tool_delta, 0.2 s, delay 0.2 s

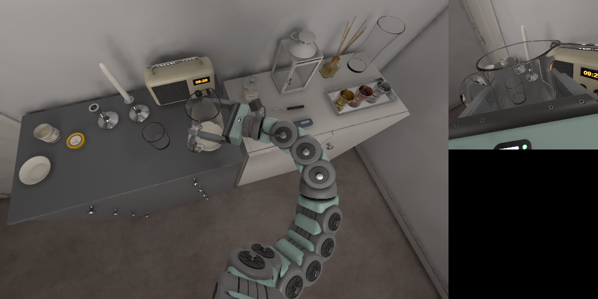R -74 485 297, -93 19 32, 33 0 94, 103. Base. Camera 679, 0 93 36, 100 0 0

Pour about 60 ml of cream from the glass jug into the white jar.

R585485520508500505482 B500500500
